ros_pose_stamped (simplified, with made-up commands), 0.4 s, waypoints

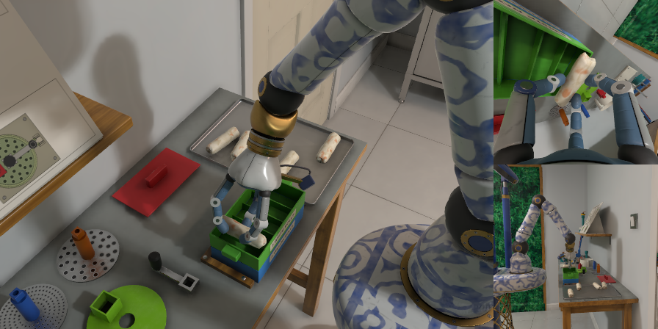R 405 102 108, 1 54 -84, 1 84 54, 33, tips 0 -26 146, 20 12 146, -20 12 146. Base. Camera 143 491 754, 37 -59 -72, -85 -52 -1
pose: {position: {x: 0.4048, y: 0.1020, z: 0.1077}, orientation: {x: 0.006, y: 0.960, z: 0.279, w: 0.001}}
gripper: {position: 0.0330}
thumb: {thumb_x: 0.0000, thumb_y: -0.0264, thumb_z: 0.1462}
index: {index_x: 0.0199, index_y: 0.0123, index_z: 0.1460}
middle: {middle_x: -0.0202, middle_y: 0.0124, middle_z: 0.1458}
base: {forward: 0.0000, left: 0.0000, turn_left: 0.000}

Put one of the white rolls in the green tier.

pose: {position: {x: 0.4047, y: 0.1035, z: 0.0905}, orientation: {x: 0.006, y: 0.960, z: 0.279, w: 0.001}}
gripper: {position: 0.0181}
thumb: {thumb_x: 0.0000, thumb_y: -0.0224, thumb_z: 0.1452}
index: {index_x: 0.0186, index_y: 0.0108, index_z: 0.1454}
middle: {middle_x: -0.0192, middle_y: 0.0094, middle_z: 0.1458}
